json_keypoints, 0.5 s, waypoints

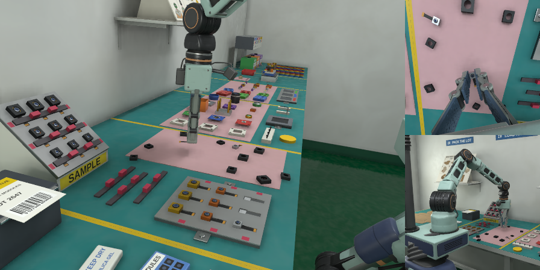R 580 -9 52, 1 0 -100, -37 93 0, 13. Base. Camera 330 708 330, 28 -90 -34, -94 -32 8
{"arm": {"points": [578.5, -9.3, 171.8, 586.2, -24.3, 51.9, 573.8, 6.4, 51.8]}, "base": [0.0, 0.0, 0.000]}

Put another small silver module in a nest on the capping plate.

{"arm": {"points": [521.8, 58.2, 174.9, 536.4, 54.2, 55.0, 509.4, 63.2, 54.8]}, "base": [-0.1, 0.0, 0.000]}
